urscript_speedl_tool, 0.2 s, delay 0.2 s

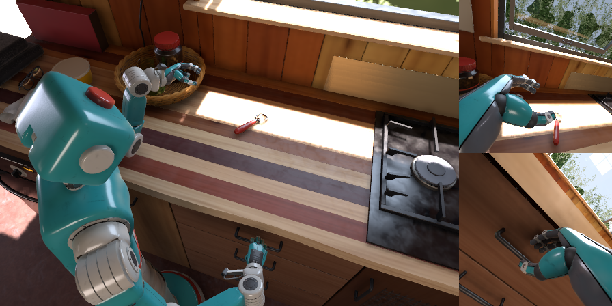R 60 843 321, -4 86 50, 30 -47 83, 26, tips 10 14 82, 14 50 83, 3 51 82, -8 52 80, -19 53 72. L -97 526 695, 93 36 -8, -13 10 -99, 39, tips 10 -7 82, 16 -57 83, 4 -56 82, -7 -26 43, -14 -26 39. Camera 978, 0 78 62, 100 0 0

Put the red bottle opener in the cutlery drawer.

speedl(in_tool([-0.013, 0.016, 0.068, 0.01, 0.03, -0.03]), a=5) # right
rq_move(137) # right
set_thumb([0.000, 0.000, 0.000]) # right
set_index([0.000, 0.000, 0.000]) # right
set_middle([0.000, 0.000, 0.000]) # right
set_ring([0.000, 0.000, 0.000]) # right
set_little([0.000, 0.000, 0.000]) # right
speedl(in_tool([-0.071, 0.063, 0.126, 0.32, -0.55, -0.28]), a=5) # left
rq_move(70) # left
set_thumb([0.000, 0.000, 0.000]) # left
set_index([0.000, 0.000, 0.000]) # left
set_middle([0.000, 0.000, 0.000]) # left
set_ring([0.000, 0.000, 0.000]) # left
set_little([0.000, 0.000, 0.000]) # left
